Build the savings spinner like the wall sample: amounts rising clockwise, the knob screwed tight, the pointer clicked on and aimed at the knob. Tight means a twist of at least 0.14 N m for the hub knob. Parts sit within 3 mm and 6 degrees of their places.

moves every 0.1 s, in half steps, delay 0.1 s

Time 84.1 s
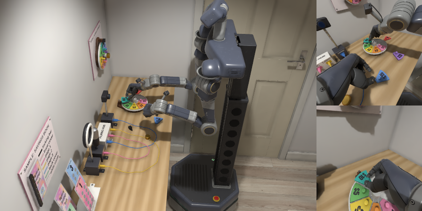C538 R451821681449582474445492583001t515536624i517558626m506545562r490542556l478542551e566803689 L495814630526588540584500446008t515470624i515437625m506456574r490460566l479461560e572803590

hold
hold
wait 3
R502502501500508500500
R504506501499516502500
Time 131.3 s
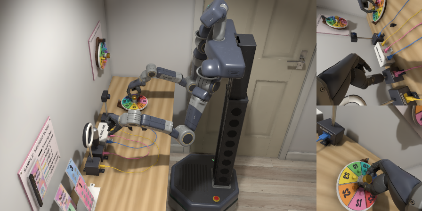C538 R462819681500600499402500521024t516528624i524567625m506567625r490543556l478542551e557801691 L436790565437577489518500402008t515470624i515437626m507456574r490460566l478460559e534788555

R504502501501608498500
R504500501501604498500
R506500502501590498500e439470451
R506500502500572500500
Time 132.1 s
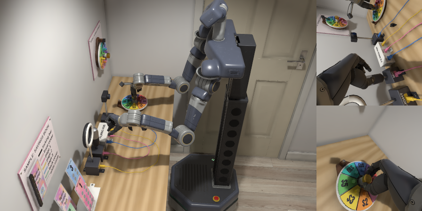C538 R462819681500600500479500598023t517528624i525567626m506566625r490543556l478542551e539794678 L436790565437577489518500402008t515470624i515437626m507456574r490460566l478460559e534788555

Rt498515496i498490497m500493498
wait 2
Rt499507498i499495499m500496499
Rt501500500i500500501m500500499
R504502501500500500500t500499500i500502500m500501500
Rt500497500i500502500m500503500
Rt499496500i500503499m500504500
R501498502498494499500t499495500i500505500m500505500r500499502l500499501
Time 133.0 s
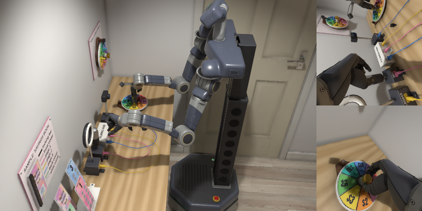C538 R462819681500600500480500598028t518526624i525570626m506568625r490543556l478542551e539794678 L436790565437577489518500402008t515470624i515437626m507456574r490460566l478460559e534788555

R501498502498472499500t498496500i499504499r500498506l501498505
R501498502500442500500i499502500r500499505l500499503
R503500503500416500500r500499503l501499505
R504500501500400500500i500499500r500500502l501499504
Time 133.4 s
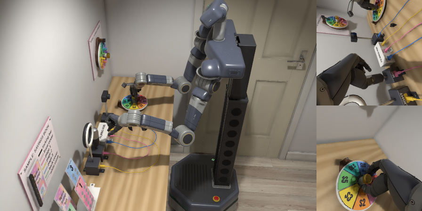C538 R462819681501600500465500594037t516521624i524574625m506573625r490541560l478540554e543796681 L436790565437577489518500402008t515470624i515437626m507456574r490460566l478460559e534788555

R504498501498396501500m501500500r500500502
R503498503498394501500r500500502l500499502
R503500505499392502500r500500502
R503500503499392502500r500500502l500500501
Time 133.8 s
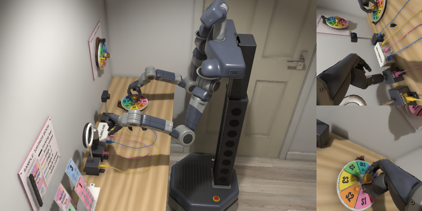C538 R463819681501600500407501537037t516521624i524573625m506573625r490541563l479539558e556801690 L436790565437577489518500402008t515470624i515437626m507456574r490460566l478460559e534788555

R501498502499394502500r500500502
R501498504500394500500r500500502
R501498504500392500500
R501498502498392501500
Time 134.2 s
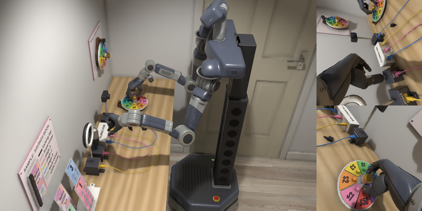C538 R463819682501600501409501459037t516521624i524573625m507573625r490540565l478539559e555801693 L436790565437577489518500402008t515470624i515437626m507456574r490460566l478460559e534788555

R501498502498392501500
R502498501500392500500
R500498500500392500500
R499498502500396500500
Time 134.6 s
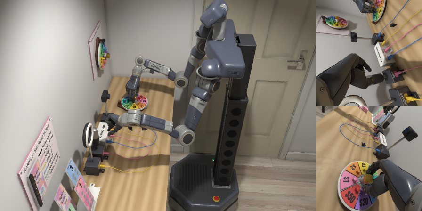C538 R463819682500600501467501406037t516521624i524573625m507573625r490540566l478539559e538795699 L436790565437577489518500402008t515470624i515437626m507456574r490460566l478460559e534788555

R501498502499410502500
R501498502498430499500
R502498501498462499500
R504498501500488500500
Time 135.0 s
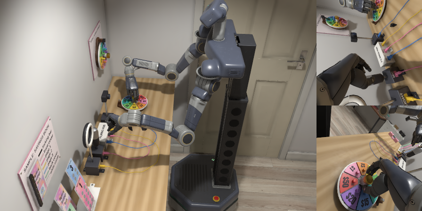C538 R462819682500600500533500406037t516521624i524573625m507573625r490540566l478539559e523784703 L436790565437577489518500402008t515470624i515437626m507456574r490460566l478460559e534788555

R504500501
R502500501
hold
hold
R498498499t499503500i500496500m500496500
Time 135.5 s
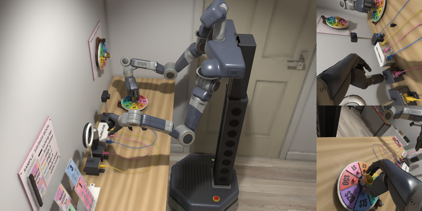C538 R463819682500600500538500408037t516521624i524573625m507573625r490540566l478539559e522783703 L436790565437577489518500402008t515470624i515437626m507456574r490460566l478460559e534788555

R496498499t499504500m500495500
Ri500496500m500495500
Rt500503500i500496500m500495500
R504500501502502501500t500503500i500496500m499500500
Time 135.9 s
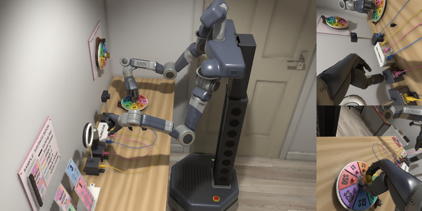C538 R462819682500600500538500407030t515524624i524569625m507569625r490540566l478539559e522783703 L436790565437577489518500402008t515470624i515437626m507456574r490460566l478460559e534788555

Rt500503500i500495500
Rt500502500i500499500m500497499
R502500501500506500500t501508498i499496499m500494498r500500498l500500498
R502500501500528500500t501509498r500500497l501500497
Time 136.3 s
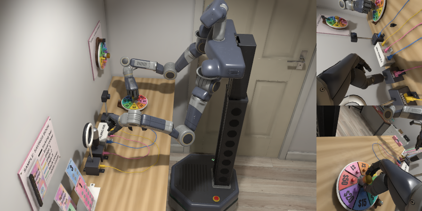C538 R462819682500600501537501407027t515525624i524567626m506569625r490540566l478539559e522783703 L436790565437577489518500402008t515470624i515437626m507456574r490460566l478460559e534788555

R501500502499552502500t501511497i499495498m500494498
R501498502499578502500t501511497i499495498m500494498r500500497l501501497
R504498501498598501500t502512497i499494498m500493498r500500497
R504500501498606499500l500500498
